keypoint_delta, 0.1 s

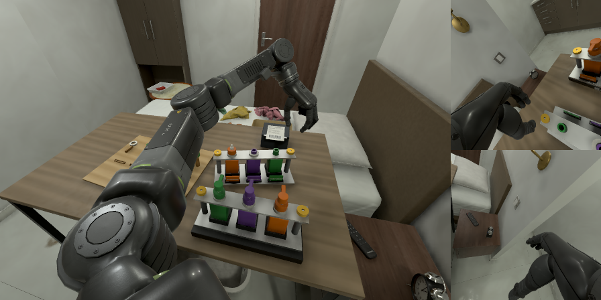R 482 208 -149, -1 100 0, 81 0 59, 96, tips 15 -12 123, 21 106 124, 4 106 125, -13 107 122, -28 104 102. L 220 326 531, -1 100 0, -78 0 63, 34, tips 15 -22 124, 23 -71 126, 7 -71 125, -10 -40 66, -21 -39 60. Base. Head 54 37. Camera 1397, -2 62 78, 100 4 0

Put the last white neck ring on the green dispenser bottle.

R500500499t500500500 L500500500503500497496500502t500500500i500500500m500500500r500500500l500500500 B485523509
